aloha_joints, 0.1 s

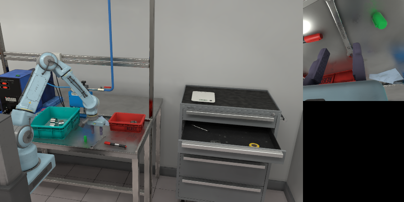R joints 8 34 -41 123 28 42 -79, 376 -268 139, 0 -1 -100, 16 99 -1, 46. Torso joints 502. Base. Camera -1007 -864 899, 92 16 -35, 17 -98 1
[0.145, 0.594, -0.721, 2.152, 0.486, 0.726, -1.373, 0.64, 0.502, 0.000, 0.000, 0.000]

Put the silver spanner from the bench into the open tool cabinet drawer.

[0.184, 0.619, -0.685, 2.152, 0.522, 0.693, -1.404, 0.53, 0.502, 0.000, 0.000, 0.000]
